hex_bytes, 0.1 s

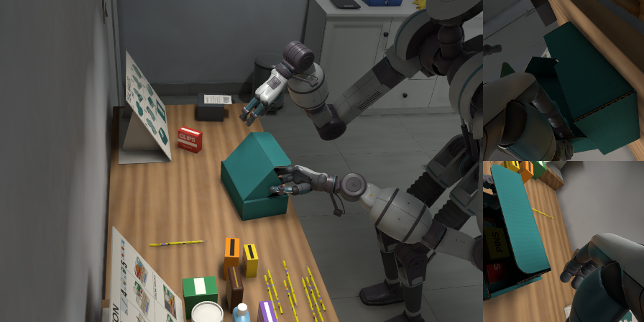R 110 926 1650, -36 91 19, -58 -6 -81, 70, tips 21 13 153, 30 103 154, 6 104 154. L 170 1035 1387, -92 7 -39, 39 5 -92, 0, tips 21 -46 152, 29 -64 154, 7 -67 153. Base. Camera 1147, 4 56 83, 100 -7 0

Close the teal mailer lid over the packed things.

8438657D08848AE85767F800800800800800800800800800800800800800800800FFF800800800800800800800800800800800800
